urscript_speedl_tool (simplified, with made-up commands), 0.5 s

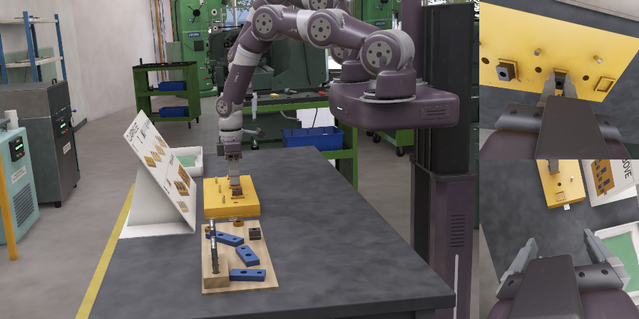R -22 303 1824, -6 87 -48, -100 -6 0, 94. L -43 447 1567, 1 100 0, -7 0 100, 18. Base. Camera 506, -1 24 97, 100 6 0

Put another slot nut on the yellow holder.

right: speedl(in_tool([0.000, 0.000, 0.000, 0.00, 0.00, 0.00]), a=5)
right: rq_move(1)
left: speedl(in_tool([-0.001, -0.001, 0.000, 0.00, 0.00, 0.00]), a=5)
left: rq_move(173)
set_base([0.000, 0.000, 0.000])
